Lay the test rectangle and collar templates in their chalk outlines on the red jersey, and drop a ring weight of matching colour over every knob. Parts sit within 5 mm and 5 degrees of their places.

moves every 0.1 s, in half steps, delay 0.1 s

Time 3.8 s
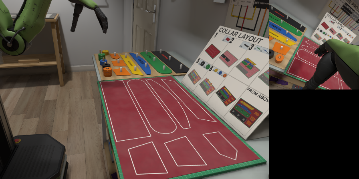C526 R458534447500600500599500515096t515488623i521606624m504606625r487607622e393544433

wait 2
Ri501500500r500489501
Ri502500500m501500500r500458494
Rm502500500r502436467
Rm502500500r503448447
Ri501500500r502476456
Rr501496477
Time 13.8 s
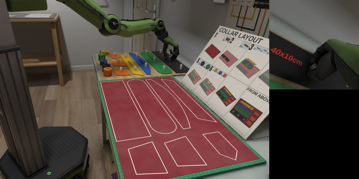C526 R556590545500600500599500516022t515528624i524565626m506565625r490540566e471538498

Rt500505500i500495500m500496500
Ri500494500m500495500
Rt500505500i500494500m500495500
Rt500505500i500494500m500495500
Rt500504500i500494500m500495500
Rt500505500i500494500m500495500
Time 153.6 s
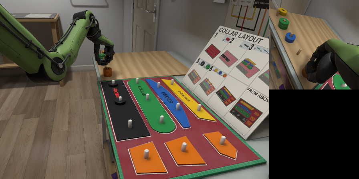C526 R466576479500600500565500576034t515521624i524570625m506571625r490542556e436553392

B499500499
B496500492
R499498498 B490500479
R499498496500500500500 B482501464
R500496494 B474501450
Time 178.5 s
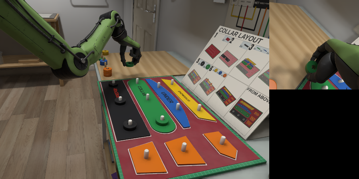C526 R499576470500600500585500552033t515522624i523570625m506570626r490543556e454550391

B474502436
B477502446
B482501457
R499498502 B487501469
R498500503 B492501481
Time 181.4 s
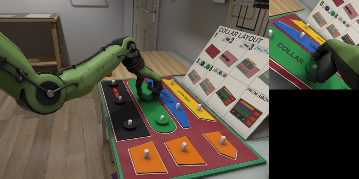C526 R516589420500600499593500536033t515521625i523570625m506570625r490543556e449553352

Rt500499500i500499500m500499500
Rt500498500i500502500m500502500
Rt500497500i500503500m500503500
Rt500497500i500504500m500504500
Rt500495500i500507500m500507500r500499502
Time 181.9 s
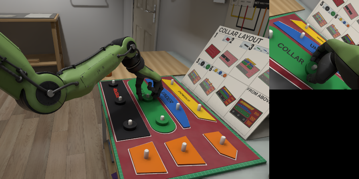C526 R516589420500600499593500536039t514519625i524572625m506573626r490543556e449552353

Rt500496500m500505500r500499505
Rt501498500r500497506
Rr500498506
Rr500499505
R500490500
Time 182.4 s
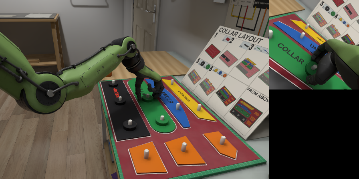C526 R516589420500600499593500536048t515515625i524578625m506578626r490540563e449552353

R500472500500504500500
R492450510500500500500r500500501
R479434530500492500500
R462440552500482500500
R449460572500472500500
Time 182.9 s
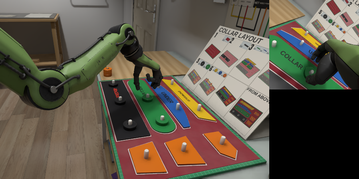C526 R513578424500600500592500539048t515515625i524578625m506578626r490540566e450551355

R438482582499466502500
R435492588500464500500
R436498590502464501500
R436500590502464501500
R434500589500464500500
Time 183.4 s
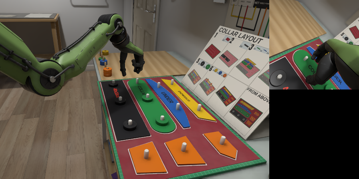C526 R497574446500600500575500566048t515515625i524578625m506578626r490540566e442550370

R434502589500466500500
R434502589502468501500
R435504588503468499500
R443504578501474498500
R454504562500480500500
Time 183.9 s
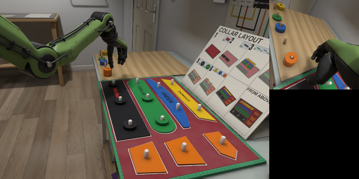C526 R480575470500600500551500586048t515515625i524578625m506578626r490540566e434545386

R470502538500488500500
R486502517
hold
hold
hold
R498500499500500500500 B504500504
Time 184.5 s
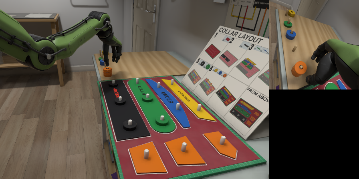C526 R475575477500600500544500590048t515515625i524578625m506578626r490540566e431541392

B515500515
R501500503 B531501527
R501506510 B545501533
B554501538
B556501543
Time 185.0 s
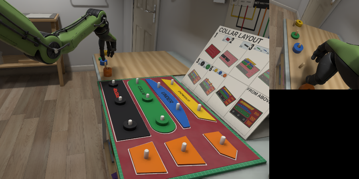C526 R467575497500600500535500593048t515515625i524578625m506578626r490540566e432541409

B553500543
B544500537
B532499528
B516499513
R501494493
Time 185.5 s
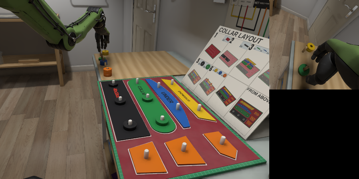C526 R454576536500600500521501598048t515515625i524578625m506578626r490540566e432541442

hold
hold
hold
hold
hold
